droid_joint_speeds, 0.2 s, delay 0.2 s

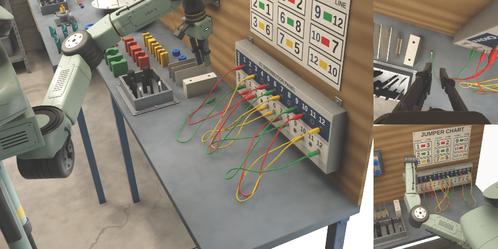R joints -60 107 73 73 -99 -104 -28, 788 206 183, 14 2 -99, 18 -98 0, 18. Torso joints 605. Base. Camera 177 -955 829, 34 75 -56, 88 -46 -9

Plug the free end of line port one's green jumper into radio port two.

[-0.07, -0.35, 0.16, 0.25, 0.27, 0.24, -0.08, 0.85, 0.000, 0.000, 0.000, 0.00]
